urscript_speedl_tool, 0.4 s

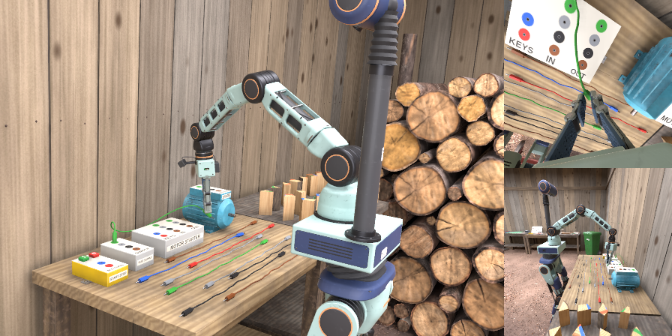R -131 506 1818, 11 99 3, -22 0 98, 13. Base. Camera 646, 1 19 98, 100 -6 0

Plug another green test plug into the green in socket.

speedl(in_tool([0.087, -0.031, -0.033, 0.00, 0.48, 0.56]), a=5)
rq_move(242)
set_base([0.000, 0.000, 0.000])
